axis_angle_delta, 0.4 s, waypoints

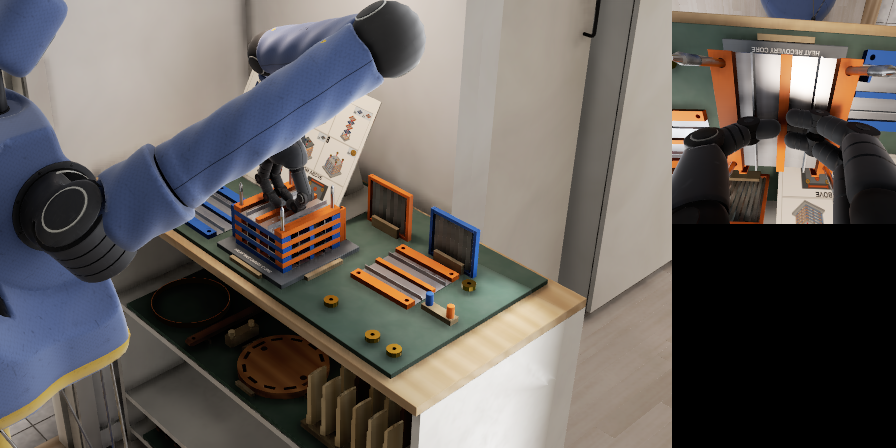R 621 -60 120, 0 0 -100, 0 100 0, 5, tips 0 -16 159, 15 12 160, -15 12 160. Camera -580 -1558 1247, 57 64 -52, 75 -67 0

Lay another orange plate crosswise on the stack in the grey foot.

position: -0.1 0.8 3.7; rotation: 0.05 0.05 1.00 1.2; gripper: 1.6; thumb: 0.0 -0.6 0.0; index: 0.0 0.7 0.0; middle: 0.0 0.7 0.0
